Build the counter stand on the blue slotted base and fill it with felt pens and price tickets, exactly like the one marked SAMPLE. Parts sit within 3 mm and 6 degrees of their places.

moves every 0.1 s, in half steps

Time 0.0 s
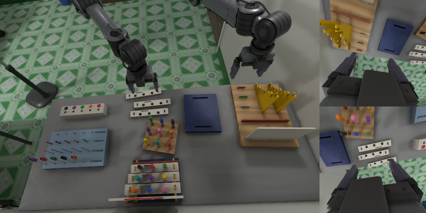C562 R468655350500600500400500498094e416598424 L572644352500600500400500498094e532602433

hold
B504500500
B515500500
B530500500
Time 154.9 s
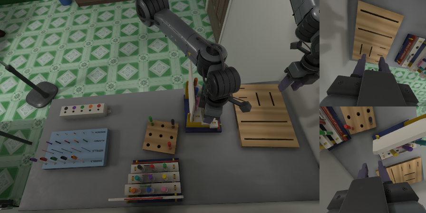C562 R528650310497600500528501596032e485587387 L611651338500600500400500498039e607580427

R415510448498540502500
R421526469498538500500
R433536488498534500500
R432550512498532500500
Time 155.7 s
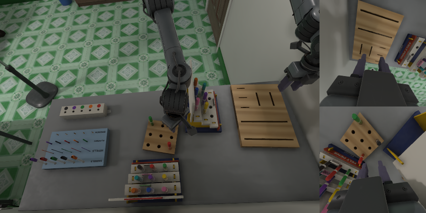C562 R499669312499600500572500570032e492587396 L611651338500600500400500498039e607580427

R488556565500504498500
R492540549
R494526534
R496512516
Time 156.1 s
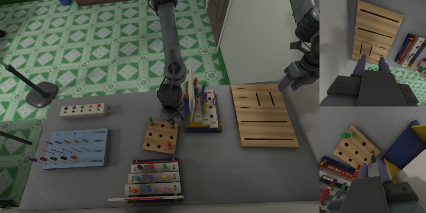C562 R497678323500600500573500568032e495586404 L611651339500600500400500498039e607580427

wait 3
R500500500
hold
hold
R502520502498502500500
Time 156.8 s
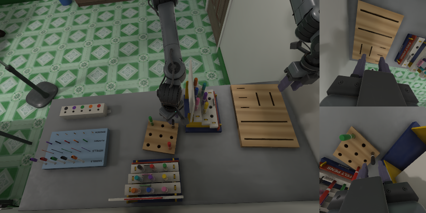C562 R496679324500600500573500568032e495585405 L611651339500600500400500498039e607580427

R502538502
R502540500
R500530498
R500516500
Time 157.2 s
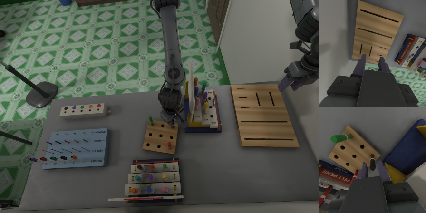C562 R497687324500600500574500568032e498586401 L611651338500600500400500498039e607580427

R500506502
hold
R500500498500500500468
hold
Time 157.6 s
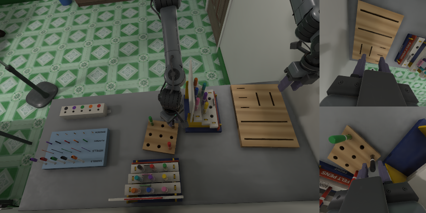C562 R497688324500600499574500568032e498586401 L611651339500600500400500498039e607580427

R500500500
hold
hold
hold
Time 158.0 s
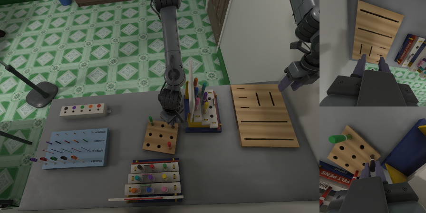C562 R497688324500600499574500568016e498586401 L611651339500600500400500498039e607580427

hold
hold
R500496500
R500480500
R500462500
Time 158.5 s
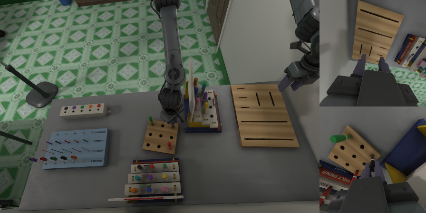C562 R497686324500600499574500568015e498586402 L611651338500600500400500498039e607580427

R498454496
R500448486502498500500e481502508
R504438466502494500500e473506491
R508426447502490498500e473506473
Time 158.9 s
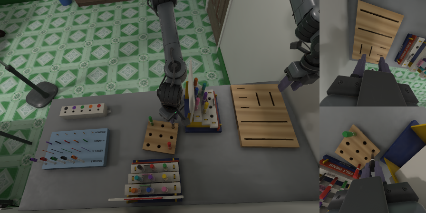C562 R497674320500600500572500569015e494586404 L611651339500600500400500498039e607580427

R522424434502486498500
R534426431500482500500
R555434442500480498500
R570444456502478498500
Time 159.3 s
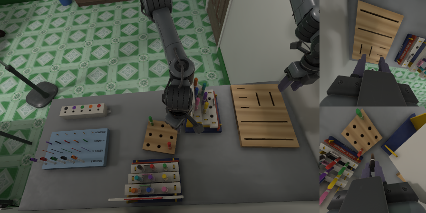C562 R505657306501600501563499578015e489587393 L611651338500600500400500498039e607580427

R579452481502478498500
R578458507502478498500
R578468539500476498500
R580476560500474498500
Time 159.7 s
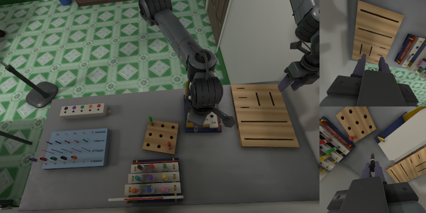C562 R522648307501600502548498588015e487587389 L611651338500600500400500498039e607580427

R580488570500474498500
R580500570500474500500
R576510569500474500500
R570516573498476500500
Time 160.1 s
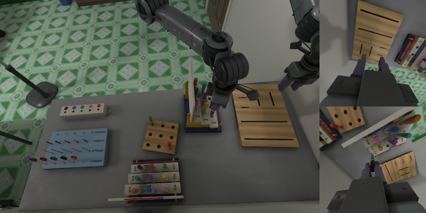C562 R540647323501600502529498596015e485587392 L611651338500600500400500498039e607580427

R549522576498478500500
R525530577500480500500
R505544581500482498500
R494556584498482500500
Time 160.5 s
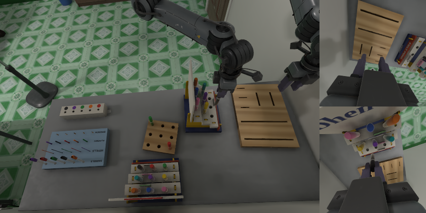C562 R547654340501600501513499599015e480587399 L611651338500600500400500498039e607580427

R493562578498484500500
R495560564500490500500e482494530
R497546546500494500500
R497532526500496500500
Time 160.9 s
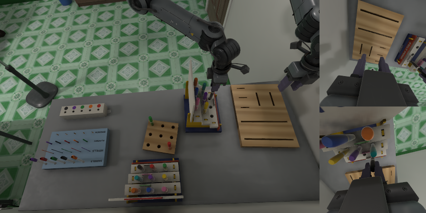C562 R545667355500600500504500600015e476585405 L611651339500600500400500498039e607580427

R501516512
R502504502
hold
hold
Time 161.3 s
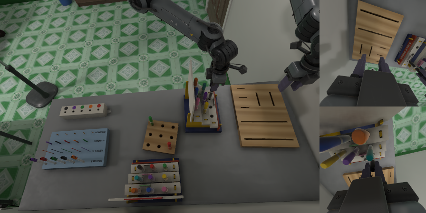C562 R545669356500600500504500600015e476585406 L611651339500600500400500498039e607580427

hold
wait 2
R500506500
R502512500
R502516500
